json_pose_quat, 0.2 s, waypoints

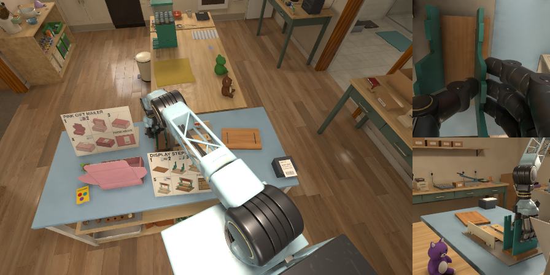R 930 120 111, 2 7 -100, 28 96 7, 1, tips 0 -14 175, 30 11 178, 0 11 178, -30 11 178. Camera 7 172 1215, 53 -26 -81, -43 -90 0
{"arm": {"position": [0.930, 0.120, 0.111], "rotation": [0.003, 0.142, 0.989, 0.037], "gripper": 0.001, "thumb": [0.000, -0.014, 0.175], "index": [0.030, 0.011, 0.178], "middle": [0.000, 0.011, 0.178], "ring": [-0.030, 0.011, 0.178]}}

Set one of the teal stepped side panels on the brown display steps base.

{"arm": {"gripper": 0.000, "thumb": [0.000, 0.007, 0.165], "index": [0.030, -0.001, 0.173], "middle": [0.000, -0.001, 0.173], "ring": [-0.030, -0.001, 0.173]}}
